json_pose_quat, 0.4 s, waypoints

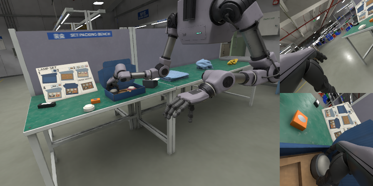R 492 -436 44, -19 -31 -93, 78 -63 5, 45, tips 16 5 125, 24 87 126, 5 45 63, -12 43 55, -28 40 51. L 360 281 110, 41 -3 -91, -90 14 -41, 96, tips 15 12 123, 26 -105 124, 5 -106 125, -16 -106 122, -40 -102 103. Base. Camera 677 728 410, -31 -89 -33, -93 35 -7
{"right": {"position": [0.492, -0.436, 0.044], "rotation": [0.099, 0.888, 0.421, -0.154], "gripper": 0.045, "thumb": [0.016, 0.005, 0.125], "index": [0.024, 0.087, 0.126], "middle": [0.005, 0.045, 0.063], "ring": [-0.012, 0.043, 0.055], "little": [-0.028, 0.040, 0.051]}, "left": {"position": [0.360, 0.281, 0.110], "rotation": [0.148, -0.640, 0.740, -0.148], "gripper": 0.096, "thumb": [0.015, 0.012, 0.123], "index": [0.026, -0.105, 0.124], "middle": [0.005, -0.106, 0.125], "ring": [-0.016, -0.106, 0.122], "little": [-0.040, -0.102, 0.103]}, "base": [0.000, 0.000, 0.000]}

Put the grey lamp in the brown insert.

{"right": {"position": [0.492, -0.436, 0.037], "rotation": [0.099, 0.888, 0.421, -0.153], "gripper": 0.031, "thumb": [0.015, 0.007, 0.125], "index": [0.024, 0.086, 0.126]}}
